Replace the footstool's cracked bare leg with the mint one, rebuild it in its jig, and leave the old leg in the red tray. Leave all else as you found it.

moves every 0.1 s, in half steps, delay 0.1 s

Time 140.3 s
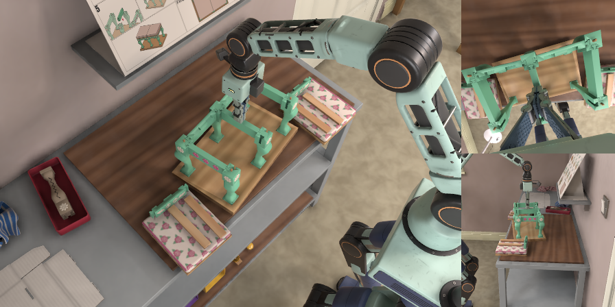C559 R509745429499600500558500581000e570636379

R491526505
R491530505
hold
hold
hold
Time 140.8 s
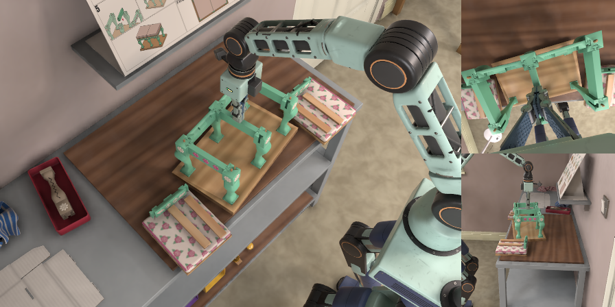C559 R508745429500600500558500581000e568637380

R493532503
R489534506
hold
hold
R494536502
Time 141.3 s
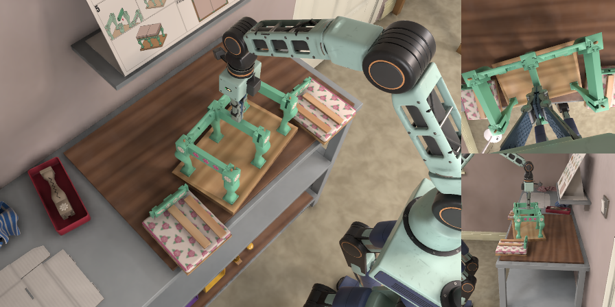C559 R507745430500600500558500581000e568638380

hold
R494532502
R498520501
R500502500500498500528
R497480500
R493460495
R481458482501490502500
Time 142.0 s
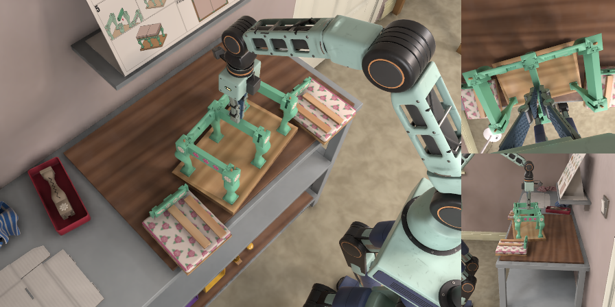C559 R507744430500600500558500582014e569637380

R462474466500478500500
R442490444500456500500
R427498425500434500500
R419500416500420500500
R419502416500416500500
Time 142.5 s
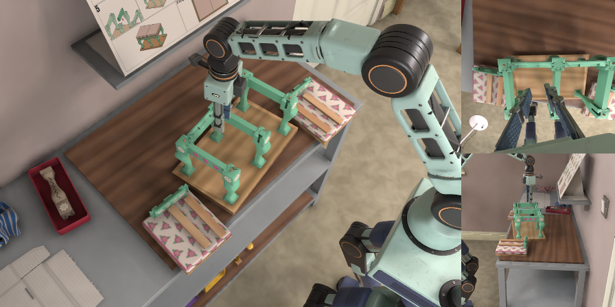C559 R495737418500600500529500596034e566637377

R417502413500414500500
R418502415500416500500
R419508416498418501500
R426518424500426503500
R437538435500450503500
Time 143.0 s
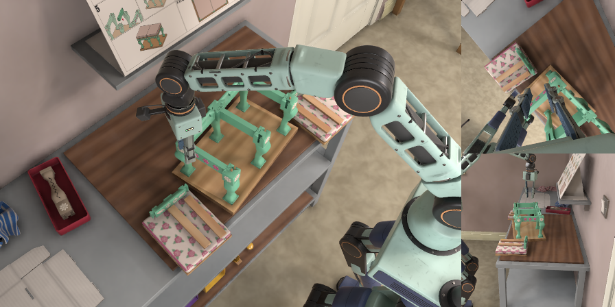C559 R473738396501600500452501588034e555647374

R453556448498476501500
R468580467
R482596484
R492596493501500502500
R499580498
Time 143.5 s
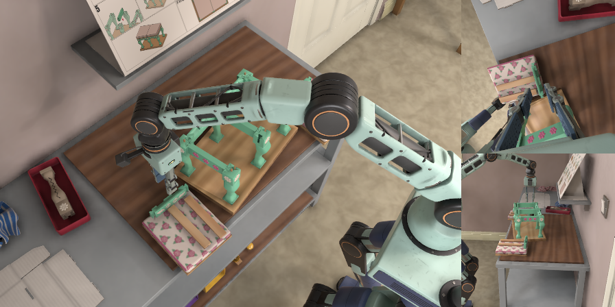C559 R461755384501600499432501573034e544660371

R502550499
R503526500
R501510502
hold
hold
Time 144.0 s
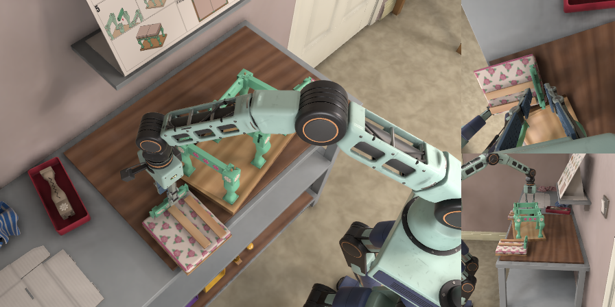C559 R461768383500600500432500573034e541665371

hold
R500516500500502500500
R500532500
R500540500
R502534499
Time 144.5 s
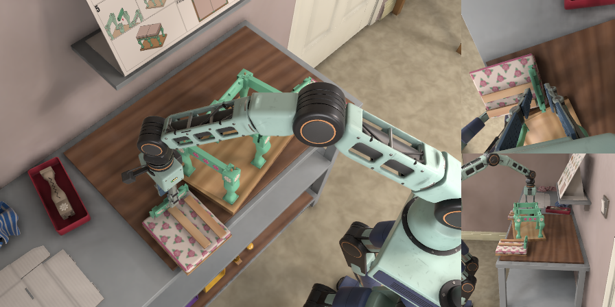C559 R461772383500600500432500574034e541666371

R500518500
hold
hold
R500500500500500500466
hold
hold
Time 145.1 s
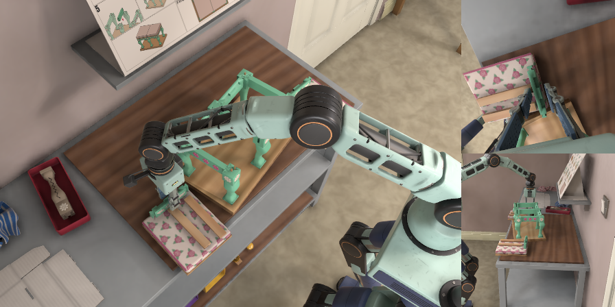C559 R461776383500600500432500574034e540668372

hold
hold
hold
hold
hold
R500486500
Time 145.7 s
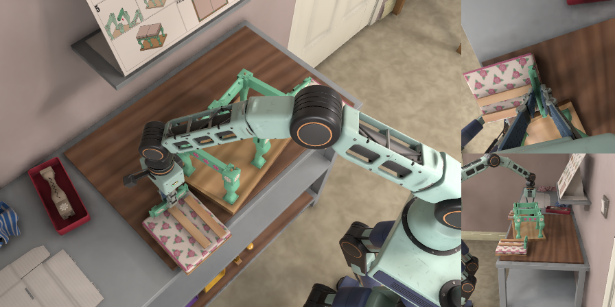C559 R461776383500600500432500574015e540668372

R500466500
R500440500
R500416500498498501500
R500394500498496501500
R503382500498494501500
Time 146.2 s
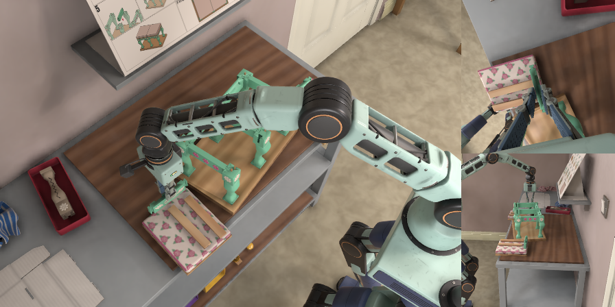C559 R461761383499600500432500573016e543662371

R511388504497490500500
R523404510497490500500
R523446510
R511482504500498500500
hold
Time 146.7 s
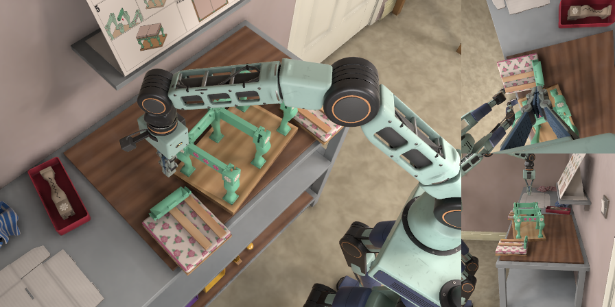C559 R465737385498600498427500569000e551650372

hold
hold
R504514492503510503540
R505528483506526508540
R506534479511548514540
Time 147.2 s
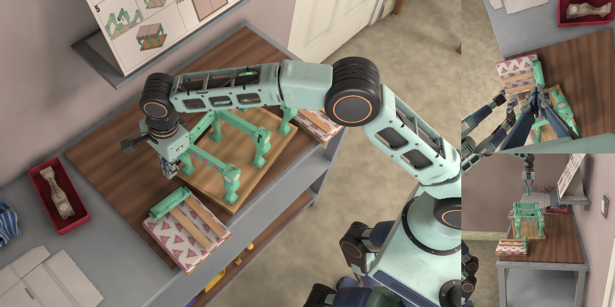C559 R465740384497600500431498572005e551649371

R506534479516568520540
R505534481516580526540
R505532481512580531540
R506532482509580536540
R506530482507578541540
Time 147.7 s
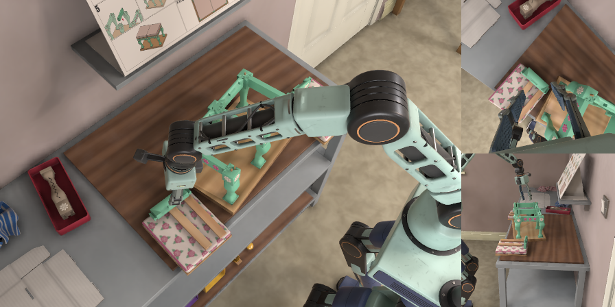C559 R467748379482597518484479597066e556641356

R505532483504576543540
R505534483501574546540
R504536486498572548529
R502536490498566548500
R497542497498544535500
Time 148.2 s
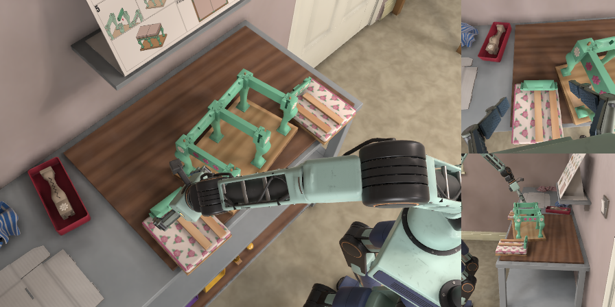C559 R468759374463583541563490577138e558643327

R495552504498522520500
R494556518501508507500
R490552523
R492536519
R497520513
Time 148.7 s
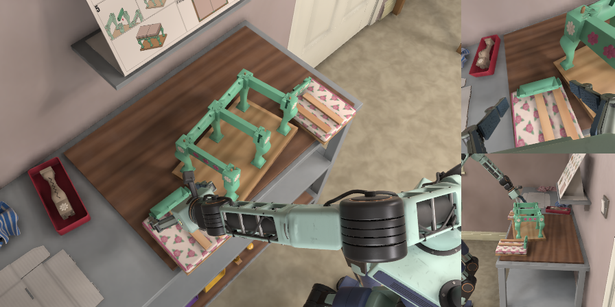C559 R466772377459578547575500566138e552657313

R499508506
R498504501
hold
hold
hold
R491514505
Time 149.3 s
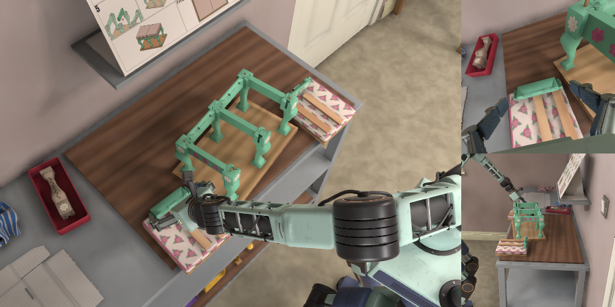C559 R466774378459578547575500566138e550659314

R482528509501500502500
R480534514
R486528514
R493516511
hold
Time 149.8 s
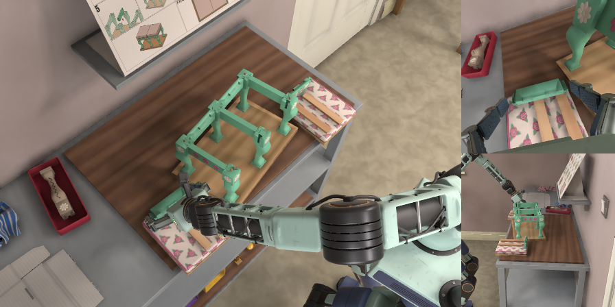C559 R462780381459578547575500566138e546665315

hold
R500500500500500500472
R500500500
hold
hold
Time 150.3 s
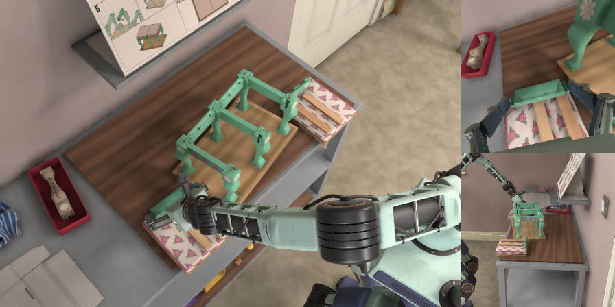C559 R462781381459578547575500566128e545665315

hold
hold
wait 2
R502488499
R506478495496500498500
R514478489483500485500
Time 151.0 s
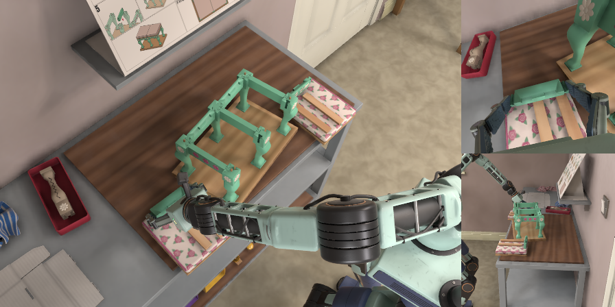C559 R462780381459578547575500566125e546665315

R521482485473500473500
R517484483466498468500
R515486483462498466500
R513488484459500466500
R514490486459498466500
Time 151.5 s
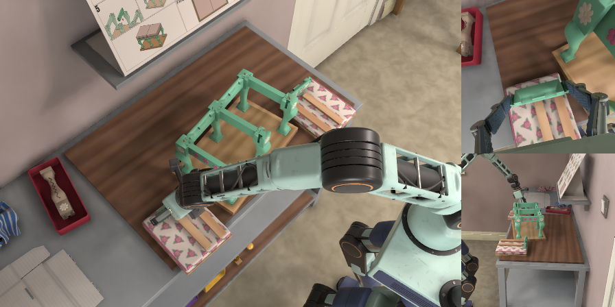C559 R467775377478594527575498566125e546652342

R516494485461498467500
R517496483461498467500
R517496483461498467500
R517496483462500466500
R516498482462500466500
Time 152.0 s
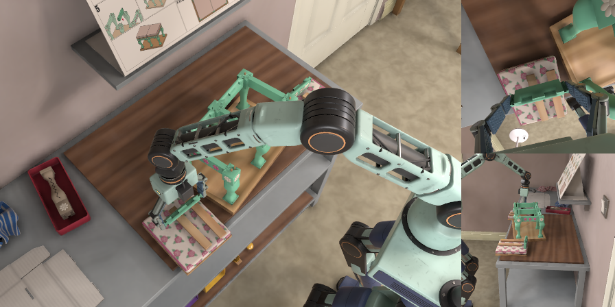C559 R471773374508599492574499568125e541662365

R517502483461498467500
R522506482466498471500
R525510480473500476500
R519512485483500485500
R509512492
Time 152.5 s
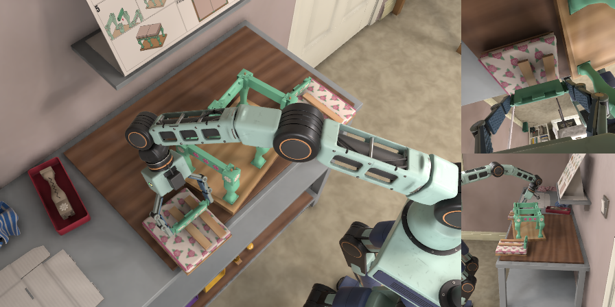C559 R477773369534586463573500568125e534687375

R503508497
R502506499
hold
hold
hold
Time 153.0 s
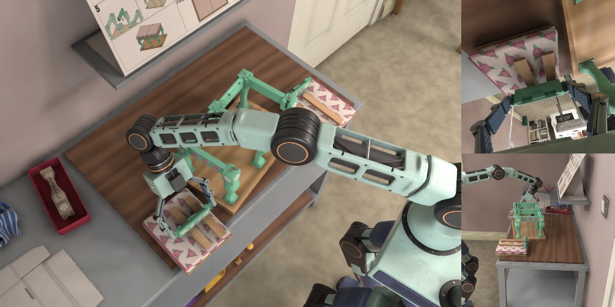C559 R478775368537584460573501568125e534690375

hold
R500504500
R500508500
R500510500
R500510500
R500500500
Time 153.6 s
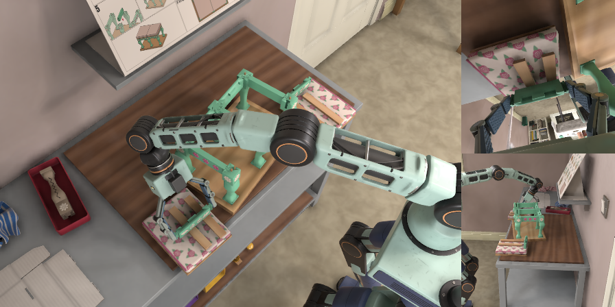C559 R478776368537584461573500568125e534691375

hold
hold
hold
hold
hold
R500500500500500500513
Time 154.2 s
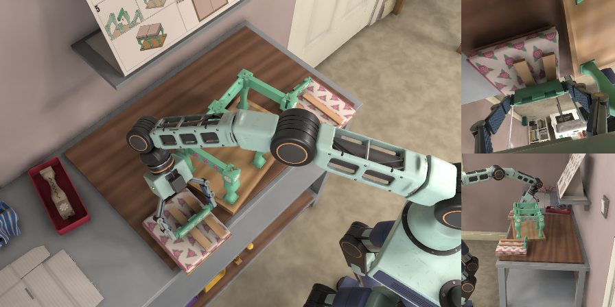C559 R478776368537584461573500568125e534691375

R499500498
hold
hold
hold
R500488500
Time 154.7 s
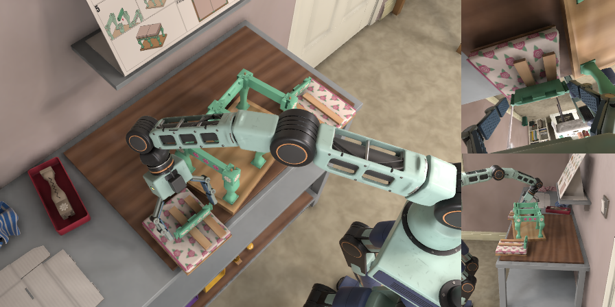C559 R478776368537584461573500568138e534691375

R500470500
R498460501499490508500
R498460501498474520500
R501466502497454531500
R501476502497436541460
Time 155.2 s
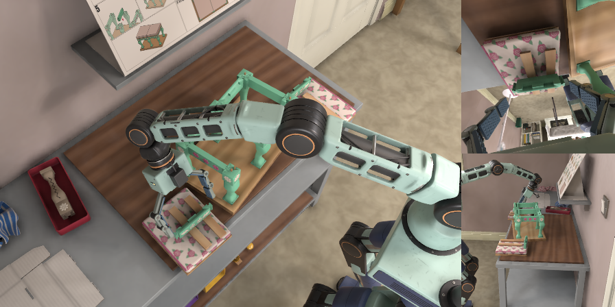C559 R477768368533587464563508578138e535682375

R500482500500426544460
R500484500501420543460
R500484500506418539460
R502484499509418536460
R503484497511418532460
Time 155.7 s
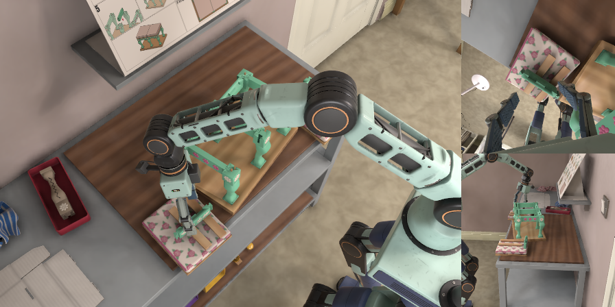C559 R478763368516597484489518598091e545660373

R502486499514418527460
R502492499514432520466
R502500496511452514500
R502510499506474508500
R500516497
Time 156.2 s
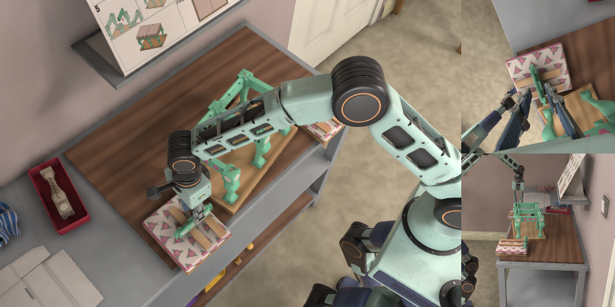C559 R478762367500600500433500574035e553647370

R500514500
R500508500
hold
hold
R500502500
R501518502
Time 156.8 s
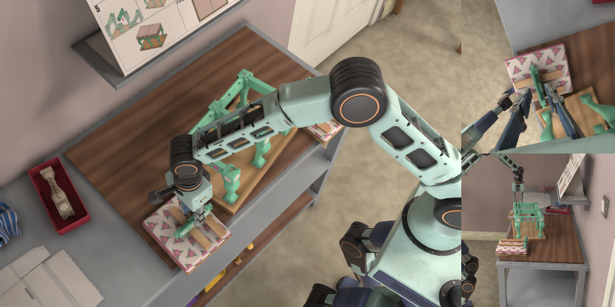C559 R478764367500600500432500573035e552648370

R500536503
R500544503500502500500
R498538501
R500522500
hold
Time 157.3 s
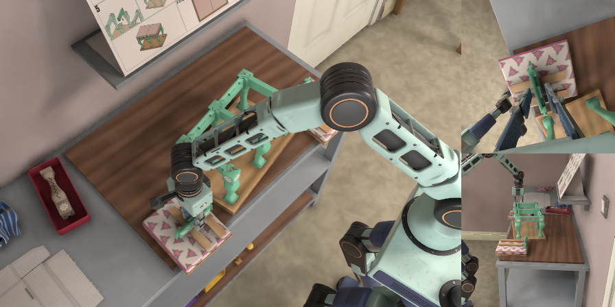C559 R478773368500600500432500574035e549652370

R501500502
R501500502500500500466
hold
hold
hold
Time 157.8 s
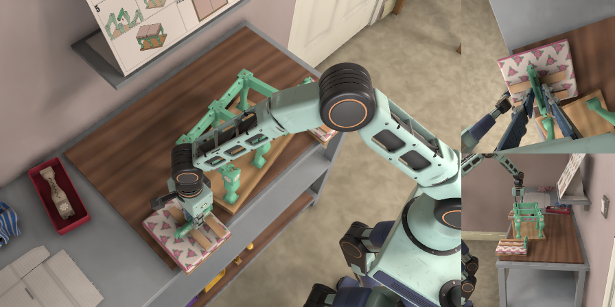C559 R478773368500600500432500574016e549652370

hold
hold
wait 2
R500482500
R500462500
R500434500500498500500
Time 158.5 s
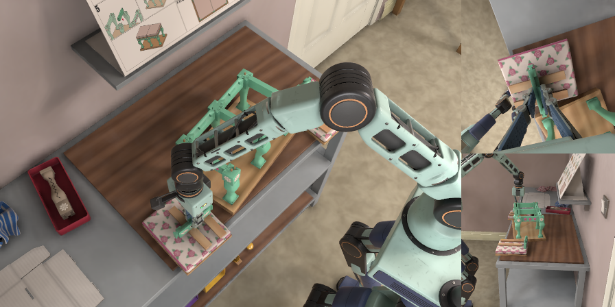C559 R478772368500600500432500574015e550651370

R499412498500496500500
R500390500498494501500
R503384503497492500500
R517394517497490500500
R531414532496488501500
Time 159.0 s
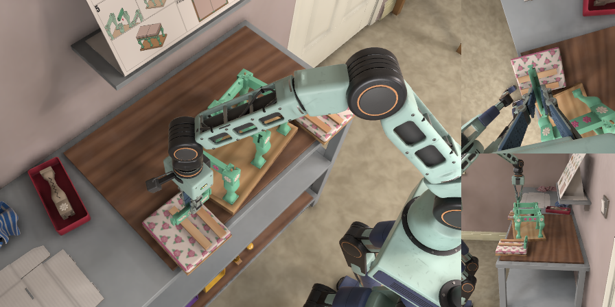C559 R478747368499600499429500571015e559641370

R553446555497488503500
R569470573497488503500
R582488583498488501500
R589496590497490500500
R587500589497492500500
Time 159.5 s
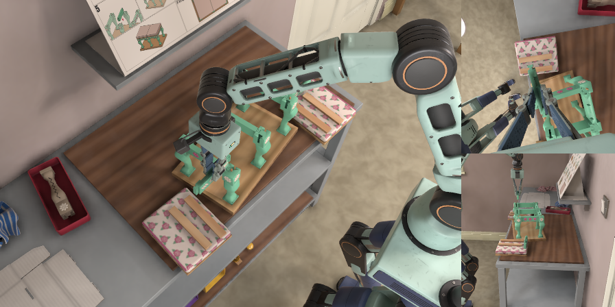C559 R494733384497600497422500562015e576630374

R581502584500494500500
R563506565502496499500
R542512543
R519516520
R506514508500500500500
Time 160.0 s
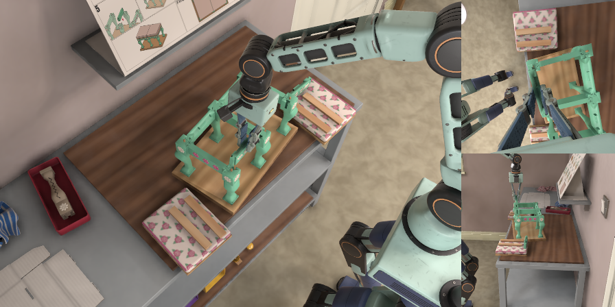C559 R513735403497600495418500558015e588625378

R500510500
hold
hold
hold
R501506502
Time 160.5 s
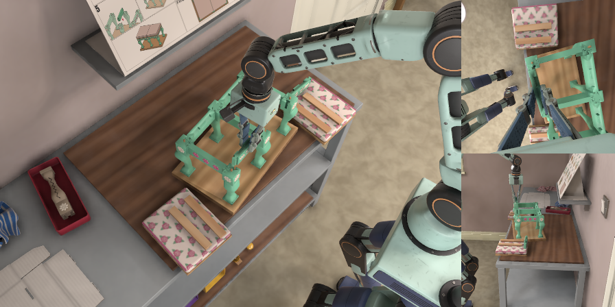C559 R514737404497600495418500558015e588626379

R501512504
R501514504
R500510503
R500508500
R500508500
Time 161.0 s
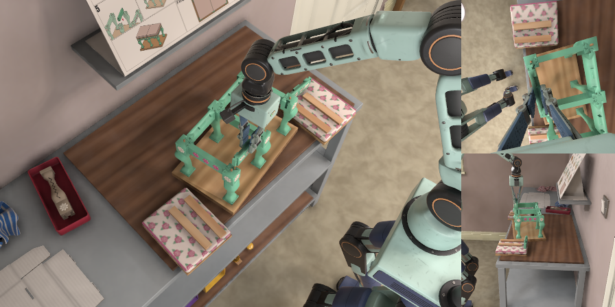C559 R514740404497600495418500558015e587626380

R503506503
R504504505
R504506505
R501508502
R500508500
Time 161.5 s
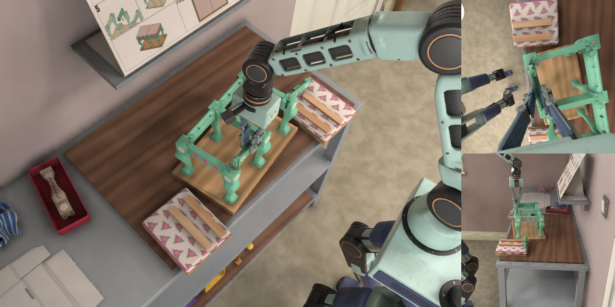C559 R514742405497600495418500558015e587627381

R500508500
R499510498
R498512494
R497516493
R498520494502500499500
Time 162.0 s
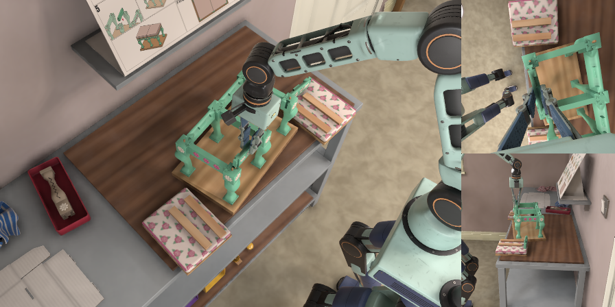C559 R514742405497600495419500558015e586627381

R498524494503500497500
R497526493503500495500
R498526491
hold
hold
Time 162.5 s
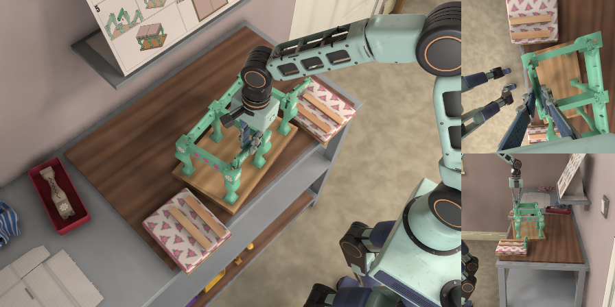C559 R514743405498600498419499558015e585627380

hold
R497524493500500497500
R498524494502500496500
hold
R499524493500500497500
R498524491
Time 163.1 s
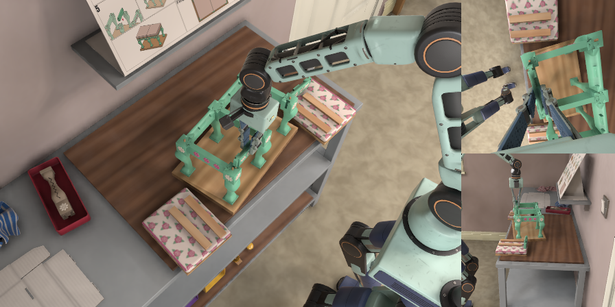C559 R514743406499600500419499558015e584628380

R498524491
hold
hold
R499514496499500498500
R500506497500500500516
R500504497
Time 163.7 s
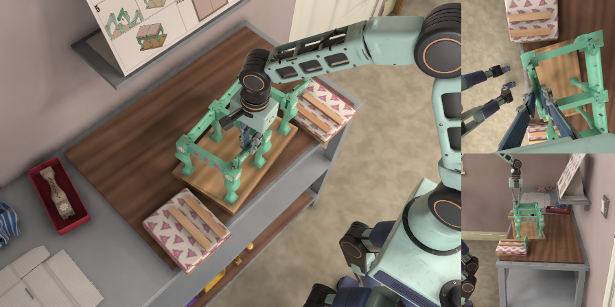C559 R514743406500600501419499558015e584627379

hold
hold
R501496502
R501486502
R498474501499500498500
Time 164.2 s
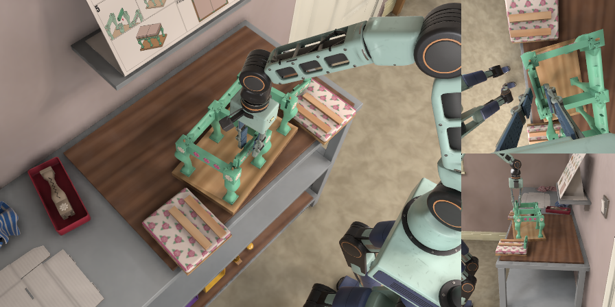C559 R515743405500600501419499558031e585627379

R500468500
R498472501
R500484500
hold
R500500500
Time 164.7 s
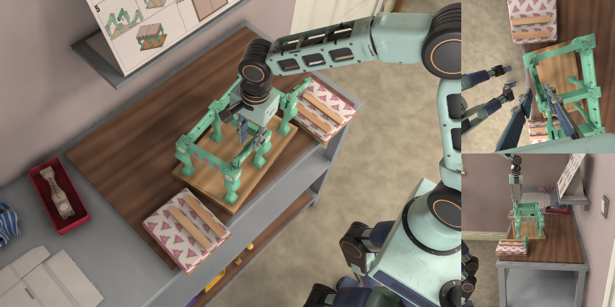C559 R515737405500600500419500558031e587626378

R500500500500500500470
hold
hold
hold
hold
hold
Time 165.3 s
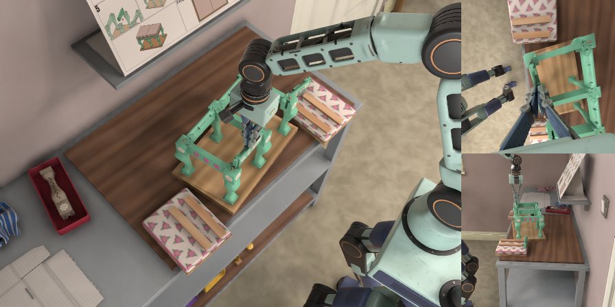C559 R515737405500600500419500558000e587626378

hold
hold
R500506500
R499514498
R497518497
R499516496
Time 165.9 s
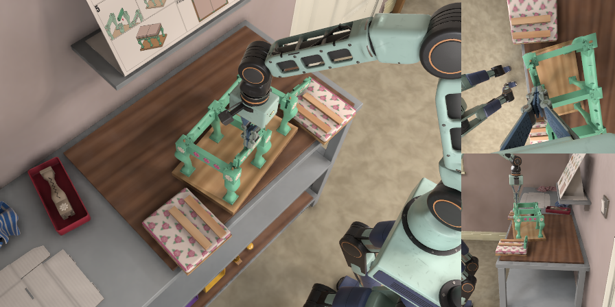C559 R514738405500600500419500558000e586626378

R498522491
R497528490
R494536487
R493540485
R494538487
